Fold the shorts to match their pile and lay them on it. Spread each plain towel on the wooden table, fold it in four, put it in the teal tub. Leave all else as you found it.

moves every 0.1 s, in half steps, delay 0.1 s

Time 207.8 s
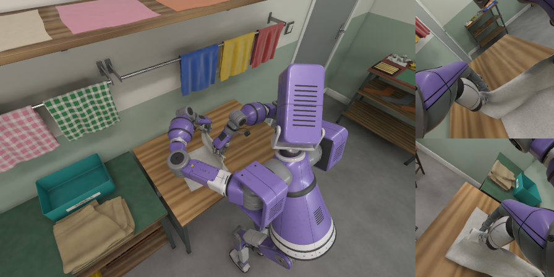C548 R527714415508600505416509447000t517546621i521560626m503554624r487552622e607680465 L505715454506600503416507447000t512454621i523444625m503440626r487448622e481673370

R461510475501502498500t503529483 L461510475501500498500
R463518476m501490495r500499500 L465518477501502498500
R465526477501500498500i497474488 L464526479501502498500t508471483r500501500
R465532477501500498500 L464532479501500498500m502515493
R465536477501502498500 L465536480501500498500
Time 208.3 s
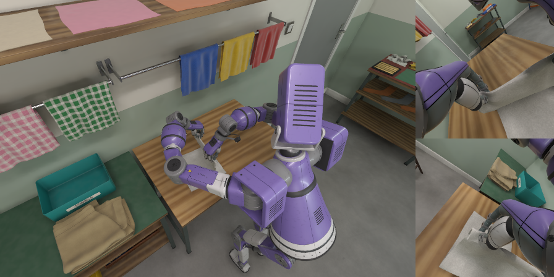C548 R517719409510599506416512448000t518545622i522560626m503554624r487551622e594681460 L495720447508600504415509448000t512453621i522443625m503440626r487448622e478675364

R466542478501502498500 L467538481
R466544478503500499500 L470542480501502498500
R468546479503500499500 L468544479
R468546479501502498500e470514476 L467546481501500498500
R468548479501502498500t503530483 L469546482501500498500e501512494
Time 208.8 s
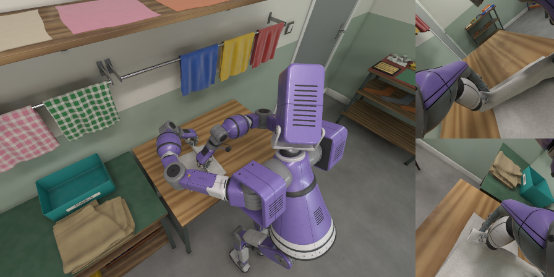C548 R507730403513599507415515449000t517545622i521560626m503554624r487551622e584685453 L486731442510599505415511448000t512453621i522443625m504440626r487448622e478681360

R470544480501500498500 L471542483
R472544481501500498500r500499500 L470540480501502498500
R471542483i498473488 L473540482
R472542481 L472540484
R475540483 L476538486
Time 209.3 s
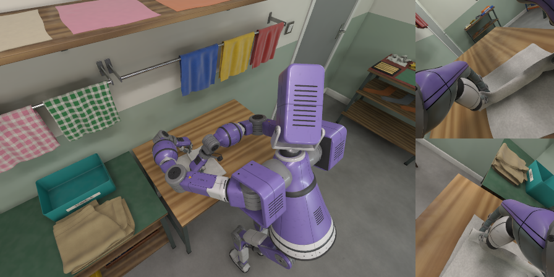C548 R499741398515599508415517450000t517546622i521560626m503554624r487551622e577689446 L478742437512599506415513449000t512453621i522443625m504440627r487448622e479685360

R480536486502502501500 L479534488
R484528491 L484526491
R488520493500500500500 L490518494
L495510497
R499504497
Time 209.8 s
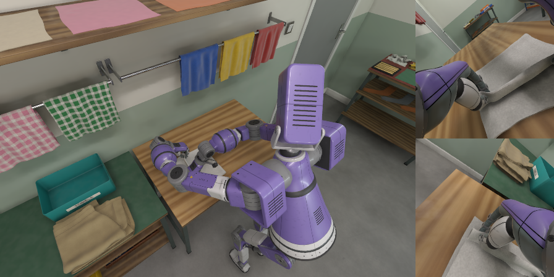C548 R494749395515599508415517450000t517545622i521560627m503554624r487550622e573693439 L474750434512599506415513449000t512453621i522443625m504440627r487448622e481688362

hold
hold
R502506501m502490495 L497500501t508472484
R500508500t501522489i498479491m502493497r500501500 L494500499t506480490i498517493m500512495r500499500
R498500499t499501498i499493496m501503499r500508500 L489498496t504501499i499503498m500502497r500491500
R495490497t498492502i501497499m500503501 L484492491t503510503i499500500m500502499r500493500
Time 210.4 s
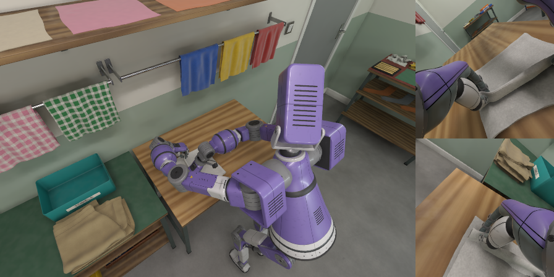C548 R495750395515599508415517450000t517545622i520560626m504554625r487551622e573694439 L473750434512599506415513449000t512453621i522443625m504440627r487448622e481688362

R495482497t498484502i502503499m500509501r501508499 L484486491t503518503i499493500m500496499r500491500
R497480498t498487503i501501500m500505501r500504500 L487484490t504513503i499496500m500499499r500497500
R498478499t499488501i500507500m500508500r500508500 L487482490t502512501i500492500m500494500r500493500
R498478499t500498500i500502500m500502500r500504500 L488480493t500502500i500498500m500499500r500498500
R498478499t500495500i500506500m500506500r500508500 L490478494t499505500i500494500m500494500r500493500
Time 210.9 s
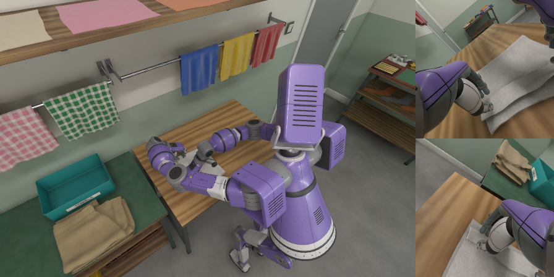C548 R494746394515599508415517450019t515529625i521562626m504563626r487562622e571692439 L469746432512599506415513449019t516471625i521437625m504437625r487437622e480686361

R498476499t500499500i500502500m500501500r500502500 L492478493t499500500i500499500m500498500r500498500
R500476500t500494500i500507500m500506500r500507500 L492478493t500506500i500494500m500493500r500493500
R500478500500502500500t500499500i500501500m500501500r500501500e497482505 L491478495t500501500i500499500m500498500r500498500
R502480501499504502500t500494500i500506500m500506500r500506500e500478512 L494480494500496500500t500506500i500494500m500494500r500494500
R505480503499508502500t500499500i500501500m500502500r500501500e505480515 L497480494502492501500t500501500i500499500m500499500r500499500
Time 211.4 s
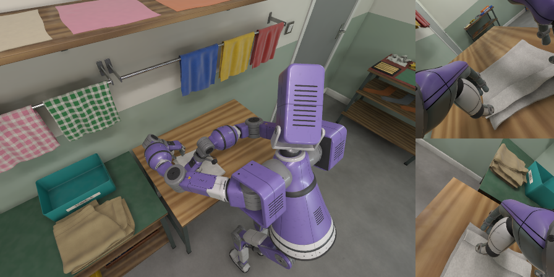C548 R493739394515599508415517451030t515524625i521570625m504569626r488570622e571688440 L467740430512599506415513449031t515476625i521430625m504430625r487429622e479683359

R510480503499510502500t500494500i500506500m500506500r500506500e509488517 L500480493499492502500t500506500i500494500m500495500r500495500
R511480502498508503500t500499500i500501500m500501500r500501500 L500478493499492502500t500501500i500499500m500499500r500499500
R514482504498508503500t500495500i500504500m500504500r500504500 L502480489499492502500t500504500i500496500m500496500r500496500e488486470
R516480505498510503500t500498500i500501500m500501500r500501500 L502480489499492502500t500501500i500499500m500499500r500499500
R519482504498510503500t501496500i500503500m500503500r500503500 L502480489500492500500t500504500i500497500m500497500r500497500
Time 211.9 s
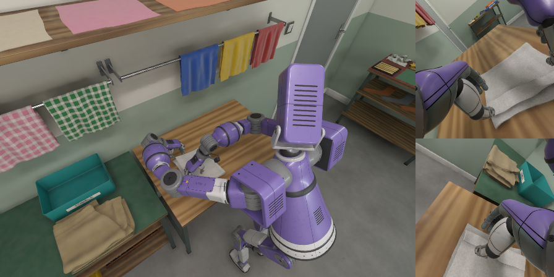C548 R496734395512599506411514457040t514520625i521574626m504574626r488575622e573685444 L466735428509599506419511443040t515481625i521426626m504426625r487425622e475681351

R518484506499508502500t501499500 L503482488500492500500t500502500i500499500m500499500r500499500
R518482506499508502500t500498500i500503500m500503500r500503500 L503480488499492502500t500503500i500497500m500497500r500497500
R518482506498510503500 L504480489499492502500i500498500m500498500r500498500
R519482504498510503500t500498500i500502500m500502500r500502500 L504480489499492502500t500502500i500498500m500498500r500498500
R516484505499508502500 L503480490500494500500
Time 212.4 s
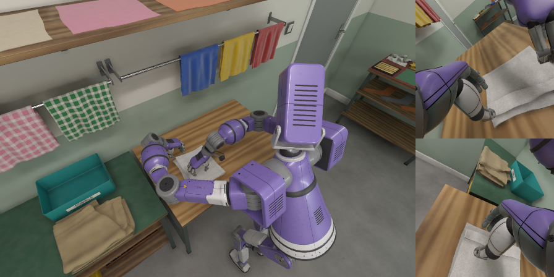C548 R501729396509599504407510465047t515516625i521578626m504578626r487579622e578684449 L467729425507600506423510437048t515484625i521422626m504422625r487421622e473678343

R508490502 L501488494500496500500
hold
R500500500500500500500
hold
hold
R497504501498498503500 L503504502498502503500
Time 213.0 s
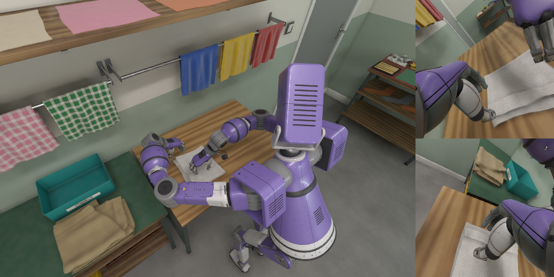C548 R503727397508600503405509469049t515515625i521579626m504579626r487580622e580684450 L467727423507600506425509434049t515485625i521421626m504421625r487421622e473677340

R495510501498496508500 L506510506495504509500
R491516504496494511500 L512514511490506513500
R488522505494492515500 L515518513488508516500
R484524507492492518500 L518520517486508520500
R483526506491490520500 L521524519485508521500
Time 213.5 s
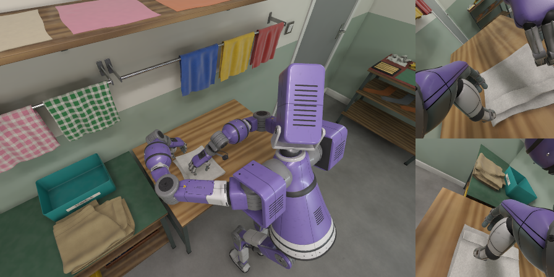C548 R500730397500600500407500464049t515515625i521579626m504579626r487580622e583688451 L469730425498600500422498437049t515485625i521421626m504421625r487421622e473677344

R483528506490490522500 L522526517484510520500
R483528506490490522500 L520526516484510520500
R483530506490490522500 L519528515484510523500e507492539
R486532504491488520500 L515530513484510523500
R489534503492490518500 L513532510485508521500
